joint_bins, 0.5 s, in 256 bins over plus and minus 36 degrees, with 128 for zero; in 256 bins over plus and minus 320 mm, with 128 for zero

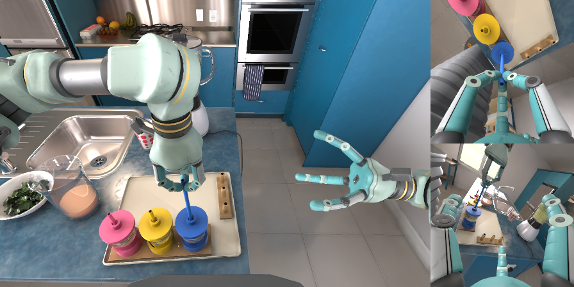R joints 3 49 6 116 153 -74 48, 392 -211 292, 21 98 1, 98 -21 0, 142, tips 0 -82 146, 71 41 147, -71 41 146. L joints 99 24 -79 123 145 -120 -39, 363 64 292, 0 0 -100, 100 -1 0, 4, tips 0 10 146, 9 -5 147, -9 -5 147. Torso joints 503. Base. Head 0 43. Camera 108 -2 644, 73 0 -68, 0 -100 0

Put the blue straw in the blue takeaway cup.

127 127 127 127 128 127 126 255 128 128 128 128 128 128 128 128 128 83 128 120 135 81 126 129 0 128 128 128 128 128 128 128 128 128 130 128 128 128 128 128
